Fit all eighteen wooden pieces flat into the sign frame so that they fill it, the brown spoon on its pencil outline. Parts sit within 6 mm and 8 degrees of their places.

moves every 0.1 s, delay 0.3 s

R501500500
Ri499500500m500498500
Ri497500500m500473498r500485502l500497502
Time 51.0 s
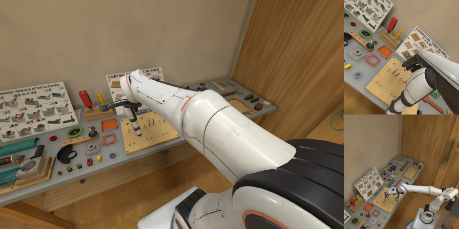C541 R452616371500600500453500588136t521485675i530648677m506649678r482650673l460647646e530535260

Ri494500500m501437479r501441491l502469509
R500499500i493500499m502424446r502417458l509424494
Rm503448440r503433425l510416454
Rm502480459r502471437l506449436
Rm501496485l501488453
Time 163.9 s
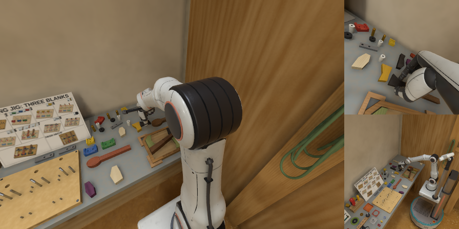C541 R458649405500600502461498592010t521544676i522586678m510564589r485560580l469559573e512535292

R510499490499487501500
R512499488499485501500
R513499487499483500500
R515499485499481500500
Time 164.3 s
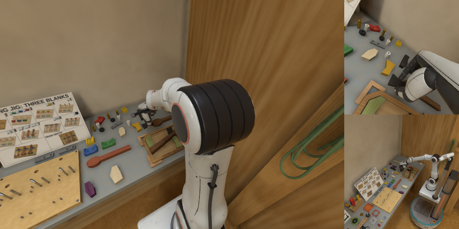C541 R463649401499600502445498584010t521544676i522586678m510564589r485560580l469559573e515534290

R517500482499478501500
R521499479499474501500
R523499477499471500500
R525499475498468500500
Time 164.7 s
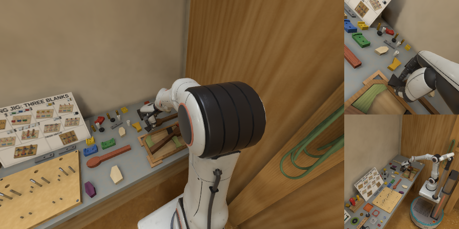C541 R469649394499600502424498565010t521544676i522586678m510564589r485560580l469559573e517534288

R527500473498465500500
R529500471498463500500
R530501471497463499500
R529502471497464498500
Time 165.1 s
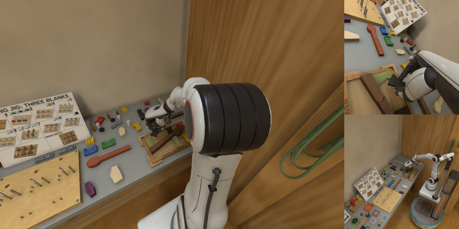C541 R479648383498600503403497523010t521544676i522586678m510564589r485560580l469559573e519534289

R529505471496464498500
R524509477496471498500
R517513485496480498500
R509517492497489498500
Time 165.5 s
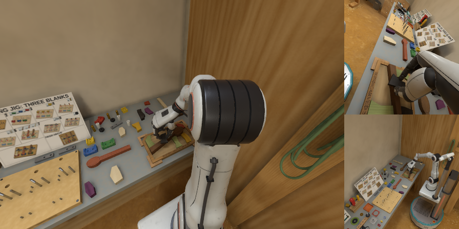C541 R490649371497600503405498469010t521544676i522586678m510564589r485560580l469559573e520535294

R503519496
R501517498
R501512499
R501505500
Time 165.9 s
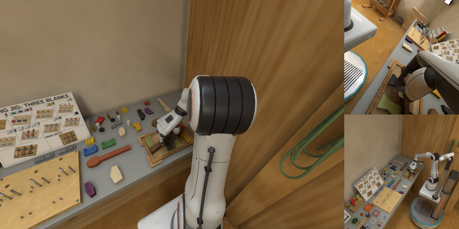C541 R495656366498600500412498452010t521544676i522586678m510564589r485560580l469559573e520537300

hold
hold
R500500499
R499500501
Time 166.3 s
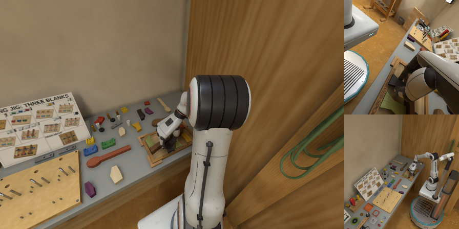C541 R495659366499600499412498452010t521544676i522586678m510564589r485560580l469559573e520537303

R497500502
R497500503
R497500503
hold
R499500500
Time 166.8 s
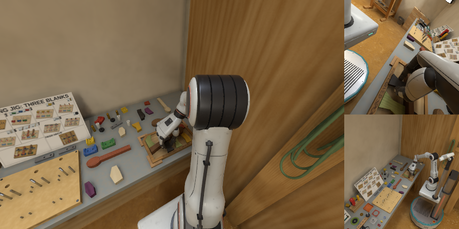C541 R494660367499600499412499452010t521544676i522586678m510564589r485560580l469559573e520538304

R499503500
R499506499
R499505497
R499503496t501508498i501492498
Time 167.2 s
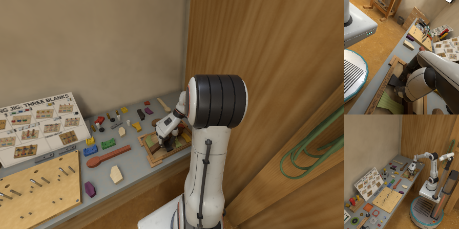C541 R493660368499600499412499452010t521544676i522586678m510564589r485560580l469559573e520538305

Rt500503499i500497499
R499499499t500499500i500501500
Rt500499500
Rt500498500i500502500
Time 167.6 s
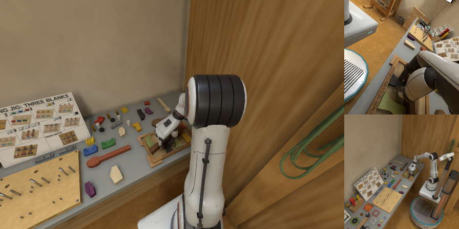C541 R493662367499600499412499452011t521543676i522586678m510564589r485560580l469559573e520538305

Rt500498500i499502500
Rt500497500i499503500
Rt500499500i499504500m500500503r500498503l500499502
Rt501500500i500503500m500498510r500499505l501497507
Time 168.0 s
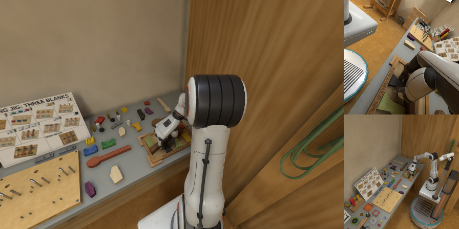C541 R493662367499600499412499452014t521541677i522589678m510564589r485560580l469559573e519538305

Rm499499507r500499505l500498505
Rm499497507r500499509l502497505
Rt500501500m500498506l501498504
Rr500499506l501498504
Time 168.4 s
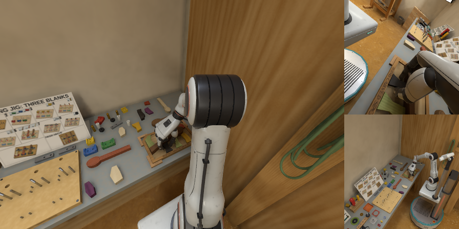C541 R493662367499600499412499452016t521540677i522593679m509562597r486559585l469557578e519538305

hold
Rm499501502r500500502l501501502
R501498500m499501502r500500501
R501491500l500501501
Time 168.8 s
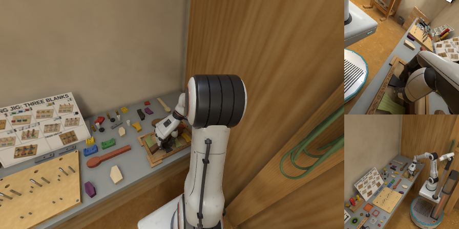C541 R493662367499600499412499452015t521541677i522593679m509560602r486557593l470554583e519538305

R500483500m500501502
R499475501500501500500
R498472505499505500500t500497500i500502499m500501501
R492477518498518500500t500492500i500507499
R486485532497530499500t500492500
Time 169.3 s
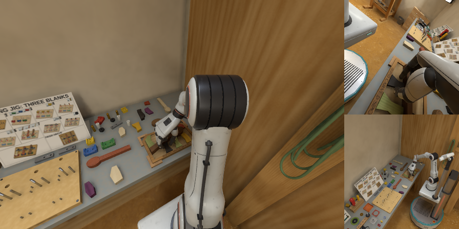C541 R493657367498600500412498452015t521541677i522593679m509561605r486557594l469555584e520537301

R483493539497536499500i499505500
R482498541498537500500
R483500539499537501500
R483499540500538501500
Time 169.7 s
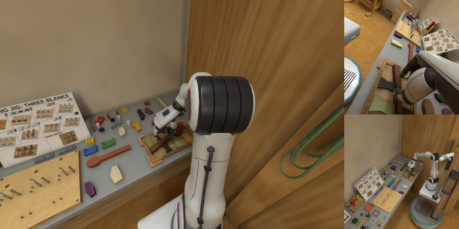C541 R488649377499600496402499482026t521533677i522599678m509562605r486557594l469555584e519536300

R484499540500538501500
R483499540500537501500
R484499538501536501500
R485499535502534502500
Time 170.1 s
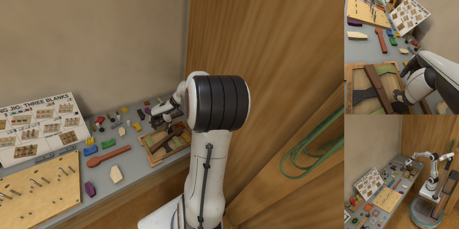C541 R481649395496600492407500537027t521532677i521600678m509562605r486557594l469555584e518537302

R486499532502532502500
R488500528502528501500
R489500524502524501500
R491499521502521501500
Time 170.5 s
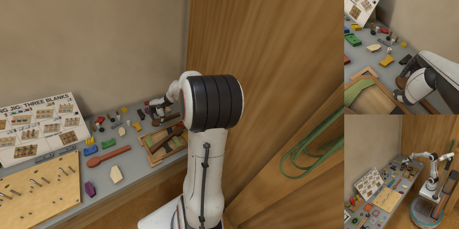C541 R474649411490599492438500579027t521532677i521600678m509562605r486557594l469555584e516537303

R492499518501518501500
R492499517501517500500
R493500516502516500500
R493500515502515500500
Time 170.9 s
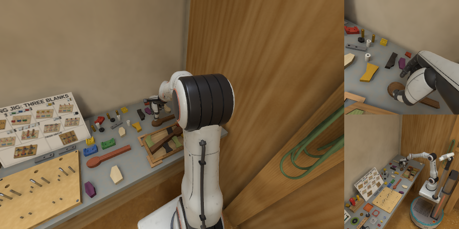C541 R470648422486599496468500595027t521532677i521600678m509562605r486557594l469555584e513538305

R494500515501514501500
R493500515501515501500
R493500516501517500500
R492500518501519500500
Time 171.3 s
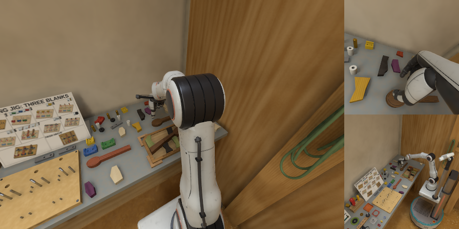C541 R466648429484599499491499600027t521532677i521600678m509562605r486557594l469555584e509540309

R490500523501522501500
R489501525501524501500
R487506529502528501500
R485512533502533501500
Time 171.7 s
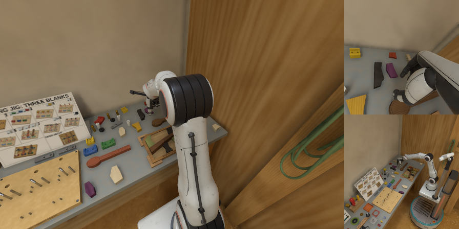C541 R463649437482598504518500598027t521532677i521600678m509562605r486557594l469555584e504543314

R486518528502528500500
R491522517502517500500
R497517507502508500500
R500508502
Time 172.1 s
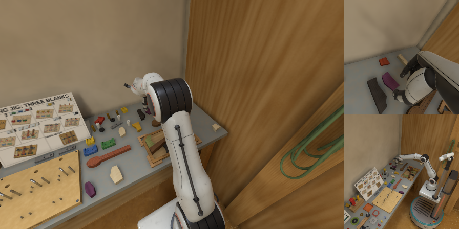C541 R457652450483598512558500582027t521532677i521600678m509562605r486557594l469555584e493555327

hold
hold
hold
hold
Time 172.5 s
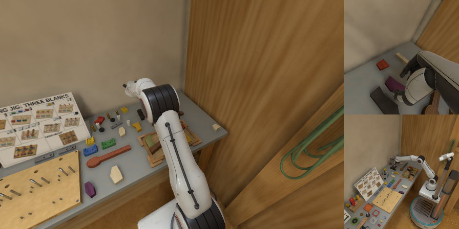C541 R455658454484598515566499575027t521532677i521600678m509562605r486557594l469555584e491558330

R501499499
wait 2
R501503498500501499500
R500507498
R500512498
R501514499
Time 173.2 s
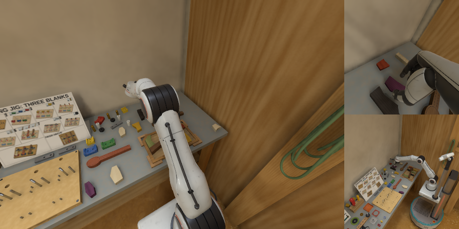C541 R456659454485598515567498574027t521532677i521600678m509562605r486557594l469555584e491559330

R501512499
R500507499
hold
hold
